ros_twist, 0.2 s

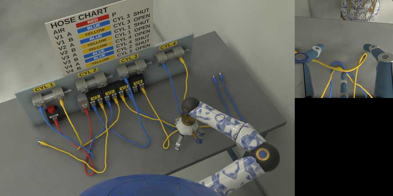R 349 -199 68, 0 0 -100, 45 89 0, 110, tips 0 -63 147, 54 32 147, -54 32 147. Base. Camera -221 230 1387, 52 -23 -82, -42 -91 -1

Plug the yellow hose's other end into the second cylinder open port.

twist: {linear: {x: -0.001, y: -0.035, z: 0.105}, angular: {x: 0.00, y: 0.00, z: -0.36}}
gripper: {position: 0.110}
thumb: {thumb_x: 0.000, thumb_y: 0.000, thumb_z: 0.000}
index: {index_x: 0.000, index_y: 0.000, index_z: 0.000}
middle: {middle_x: 0.000, middle_y: 0.000, middle_z: 0.000}
cmd_vel: {linear: {x: 0.000, y: 0.000}, angular: {z: 0.00}}
